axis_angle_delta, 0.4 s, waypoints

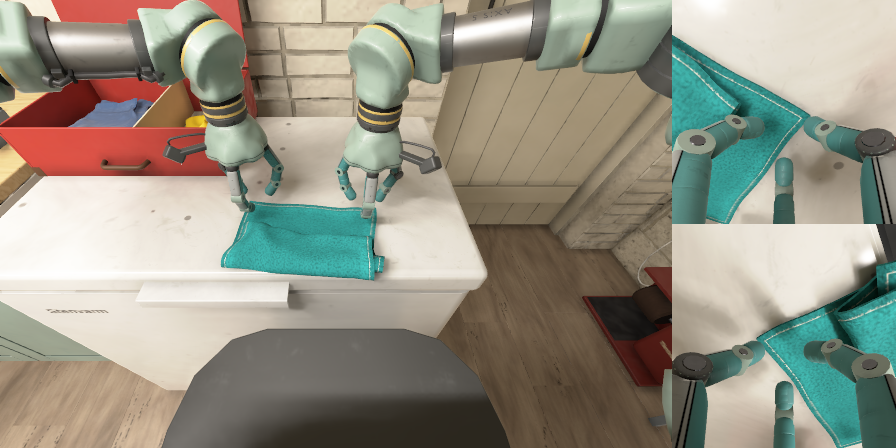R 481 -53 44, 0 3 -100, -44 90 3, 40, tips 0 -28 147, 24 15 147, -24 14 147. L 497 152 44, 0 -3 -100, 56 83 -3, 41, tips 0 29 147, 24 -15 147, -25 -14 147. Base. Head 0 48. Camera 105 1 401, 66 0 -75, 0 -100 0

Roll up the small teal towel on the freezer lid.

right position: 0.0 -0.2 -2.7; rotation: -0.47 -0.01 -0.88 0.8; gripper: 4.1; thumb: 0.0 -0.1 0.0; index: 0.0 0.0 0.0; middle: 0.0 0.0 0.0
left position: 0.1 0.0 -2.7; rotation: 0.43 0.05 -0.90 1.1; gripper: 4.2; thumb: 0.0 0.1 0.0; index: 0.0 0.0 0.0; middle: 0.0 0.0 0.0
base: -0.1 0.0 0.0
head: 0.1 -0.2
